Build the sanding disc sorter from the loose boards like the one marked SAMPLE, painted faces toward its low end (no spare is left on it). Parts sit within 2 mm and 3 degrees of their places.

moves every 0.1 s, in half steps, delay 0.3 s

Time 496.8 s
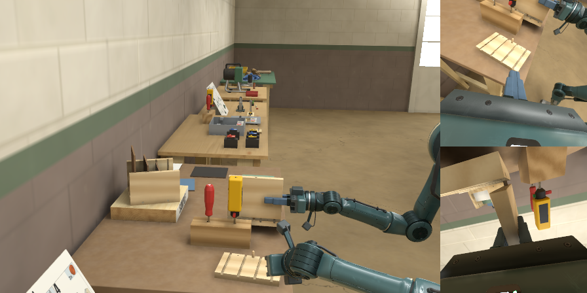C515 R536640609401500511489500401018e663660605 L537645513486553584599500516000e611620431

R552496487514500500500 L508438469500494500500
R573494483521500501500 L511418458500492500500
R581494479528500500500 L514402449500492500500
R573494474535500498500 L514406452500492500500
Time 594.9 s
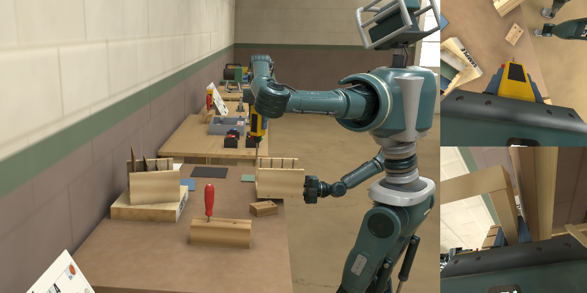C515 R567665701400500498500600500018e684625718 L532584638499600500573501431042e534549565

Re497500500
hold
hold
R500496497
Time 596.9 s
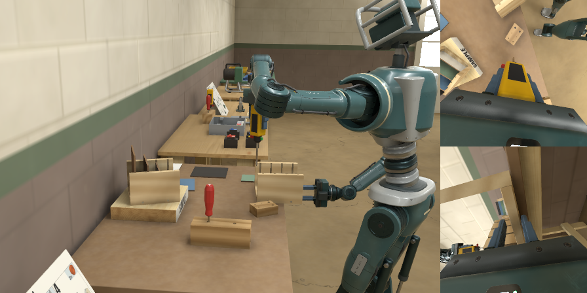C515 R579667701400501498501600500032e691624719 L532584638499600500573501431042e534549565

R483480500
R472488500
R466496500
R462496499
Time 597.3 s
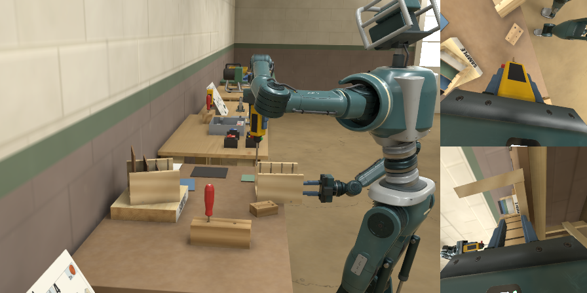C515 R582662701400501498501600500032e698621721 L532584638499600500573501431042e534549565

R462498496
R460498497
R462498499
R465498499
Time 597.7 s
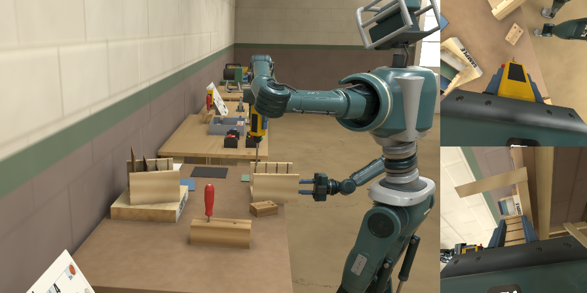C515 R575661701400501498501600500032e694623720 L532584638499600500573501431042e534549565

R466498503
R479498504
R503496506
R531480506
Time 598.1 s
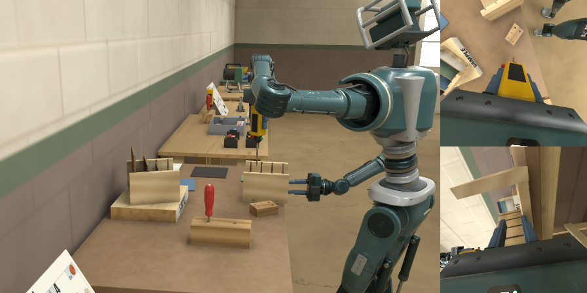C515 R568661700400501498501600500032e688625718 L532584638499600500573501431042e534549565

R552462501e559486514
R562440500e576478514
R562426503e581474507
R551432503e568476503
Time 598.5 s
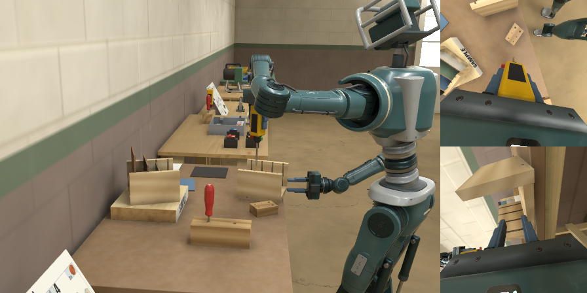C515 R571658701400501498501600500032e689624719 L532584638499600500573501431042e534549565

R537448500e547482501
R518472499
hold
hold
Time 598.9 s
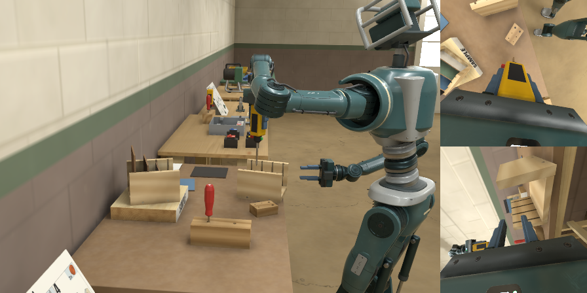C515 R582646701400501498501600500032e705619720 L532584638499600500573501431042e534549565

hold
hold
hold
R500502500
hold
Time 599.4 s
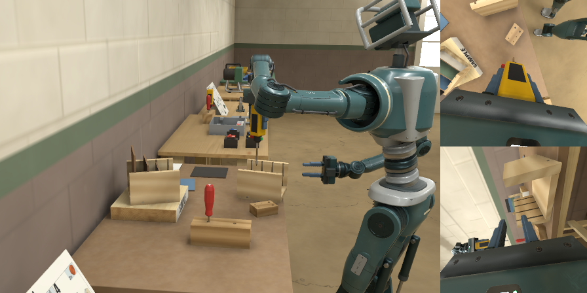C515 R584642701400500498500600500032e708618720 L532584638499600500573501431042e534549565

R500502500
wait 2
R504494510506496500504 L499500496500494500500
R507488524513492499500 L494504489500486500500
R511478548527482496500 L491512477500472500500
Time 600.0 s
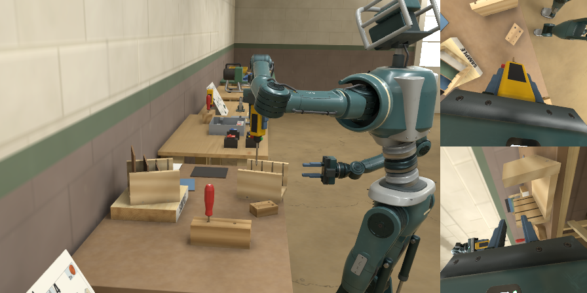C515 R584643701400500498500600500032e707618720 L532584638499600500573501431042e534549565

R517470565540474494500 L489518469500460500500
R520462582548468494500 L486520463500452500500
R521462589554468494500 L483522460499448499500
R523460593555470496500e493378578 L483522460499448499500
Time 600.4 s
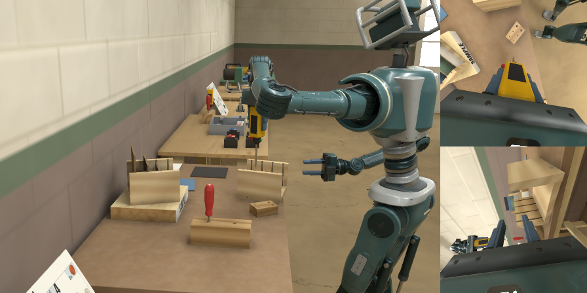C515 R585640706400503491502599510036e708613728 L531586636499600500580501439042e535550563

R523462590554472497500e500394551 L484520462500450500500
R523462593557476497500 L486520460499450501500
R522462595558478498500 L484522459499448501500
R520460599561480498500 L484522459500448500500
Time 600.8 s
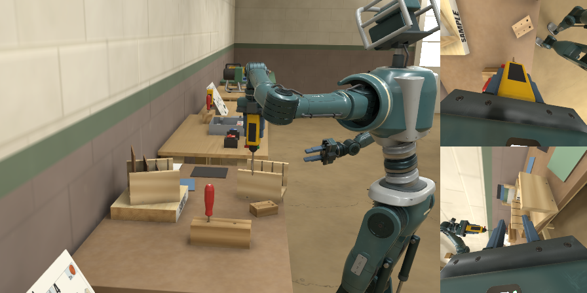C515 R590632724405514473500588547036e707588749 L527591628500600500596500472042e539552555

R520460599562484497500 L483522460500448500500
R520460602562488494500 L483522460499448501500
R520462602562490491500 L484522459499448501500
R522462600561490490500 L484522459499448501500
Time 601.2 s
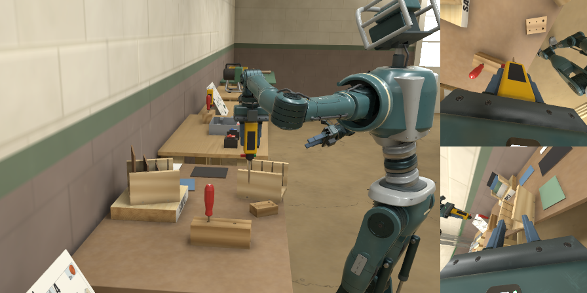C515 R595624744411530467491562578036e709570754 L523596620500600500599500510042e544554548

R520466593555492490500 L484520459500448500500
R514474571542494491500 L484520459500448500500
R510484547528496494500 L483522460500448500500
R504492524514500497500 L483522460499448501500
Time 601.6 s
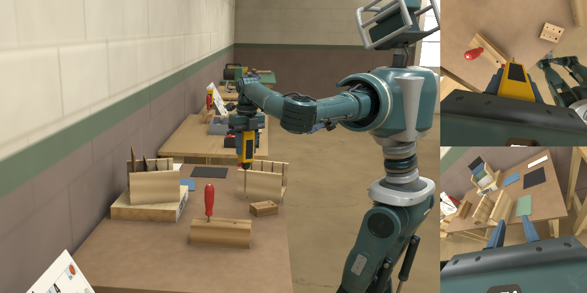C515 R600615766416548477487522597036e712560754 L520601611499600499588501547042e549555543

L483522460499448501500
L484520459500448500500
L486522460500448500500e520504483
Re497492500 L486520463500450500500e518506487
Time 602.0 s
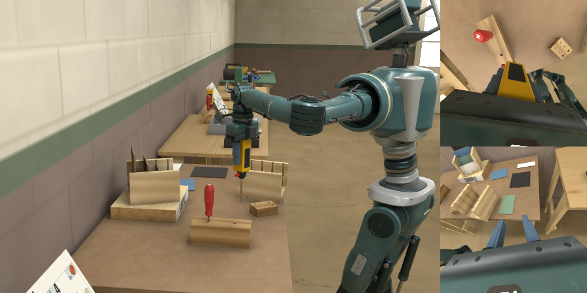C515 R603611777419557487485501599036e712558754 L516606603500600499563501577042e554555538

L486518466501454501500e517504489
L489512475501464501500e516500493
L493510482499476501500e508502494
L497502492
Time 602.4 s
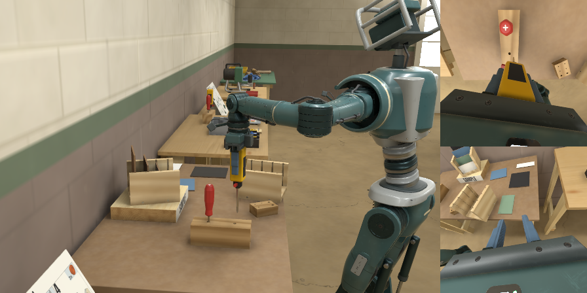C515 R603611777419557487485501599036e712557754 L512611595500600499530500595042e558556535

L500498497500496500500
hold
L500498500
hold
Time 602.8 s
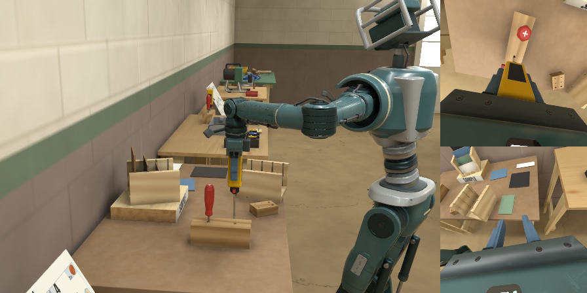C515 R602611777419557487485501599036e712557754 L510614590499600500511500599042e560556534

hold
hold
L499500501
hold
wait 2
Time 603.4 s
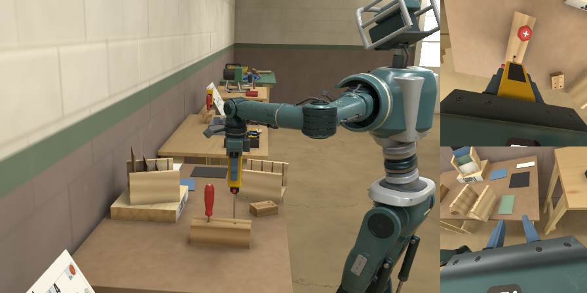C515 R602611777419557487485501599036e712557754 L510613590500600500510500599042e560556533

L506494503
L508494503
L511492503
L511494503
hold
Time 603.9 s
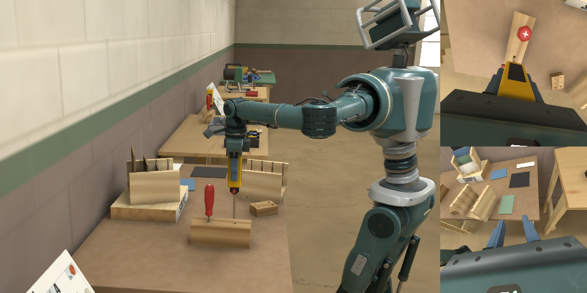C515 R602611777419557487485501599036e712557754 L510614591500600500510500599042e560556534

L503496500
hold
hold
L496504501
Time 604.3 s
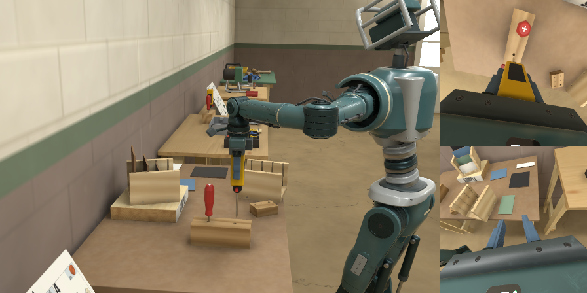C515 R602611777419557487485501599036e712557754 L512613591500600500510500599042e561556533

L493512501
L493518501
L494520500
L497518500
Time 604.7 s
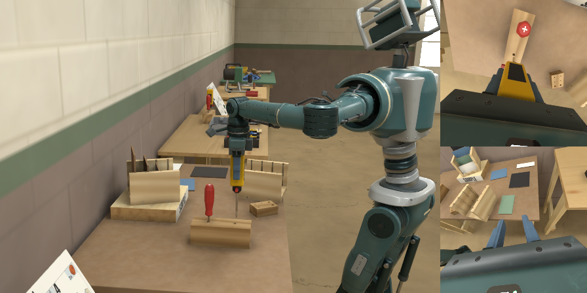C515 R602611777419557487485501599036e712557754 L512613591500600500510500599042e561556533

L500516500
L500512500
L500508500
hold
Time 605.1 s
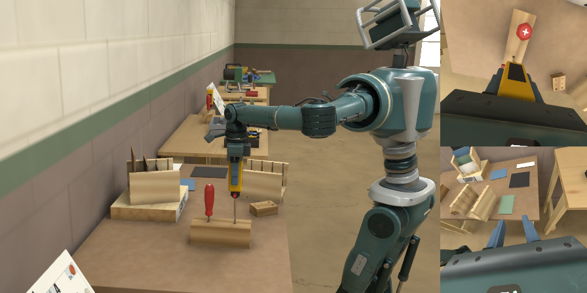C515 R602611777419557487485501599036e712557754 L511618591500600500510500599042e560556534

L500500500
hold
hold
L500508500
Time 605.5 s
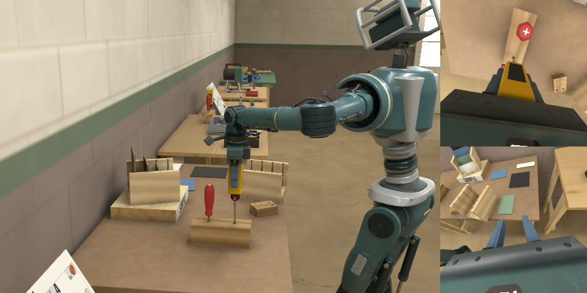C515 R602611777419557487485501599036e712557754 L511620591500600500510500599042e560556534

L500520500
L501536499
L501546499
L500546500
L500538500
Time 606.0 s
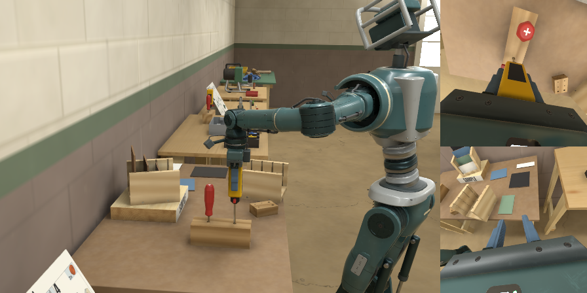C515 R602611777419557487485501599036e712557754 L511623591500600500510500599042e559556534

L500526500
L500516500499500501520
L500506500
hold
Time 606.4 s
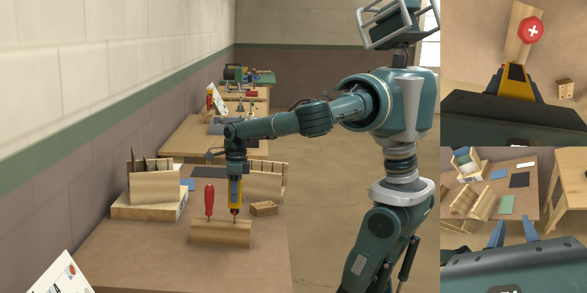C515 R602611777419557487485501599036e712557754 L511632591500600501510500599042e558556535

hold
hold
hold
hold
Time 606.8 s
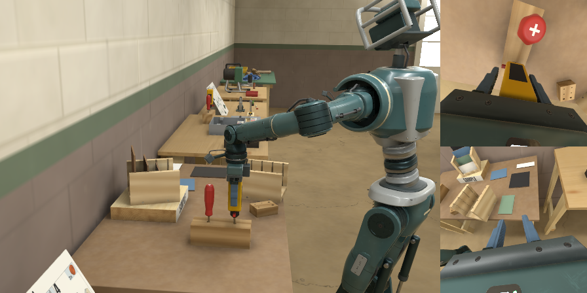C515 R602611777419557487485501599036e712557754 L511634591499600500510500599062e557556536

L500492500
L500478500
L500452500
L501430501
L501416501
L500416500e507504493
L499432501e501506496
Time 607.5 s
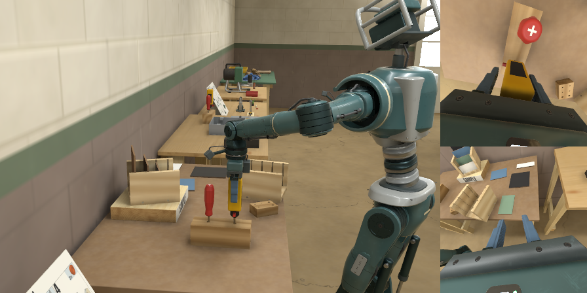C515 R602611777419557487485501599036e712557754 L511629591499600500510500599062e558555535

L500450503e499502501
L500476500e499500501
hold
L500500500501500499500
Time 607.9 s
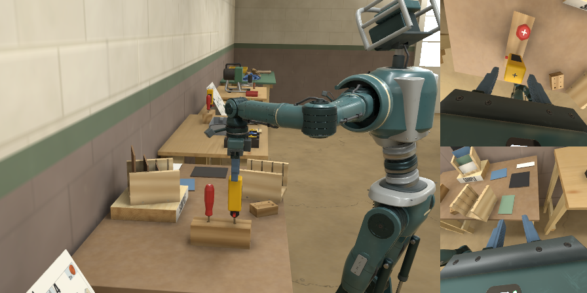C515 R602611777419557487485501599036e712557754 L511612591499600500510500599062e560556534

hold
hold
R491506494501502501540 L500498514503508500474
R477516489501504504540 L504496533510516501500
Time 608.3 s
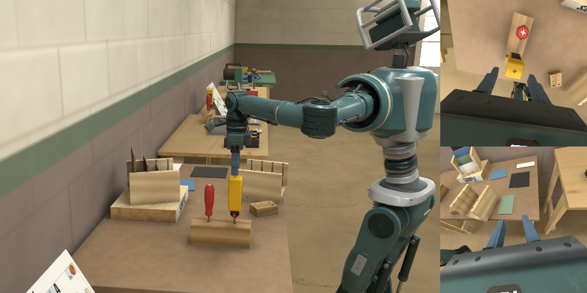C515 R602611777419557487485501599036e712557754 L511609591499600500510500599062e560556534

R458532478501508510540 L507492561518528504500
R441544469501512516540 L510488586525540506500
R428556462500514517540 L513490606533550507500
R424560461501516516540 L515496613534552508500
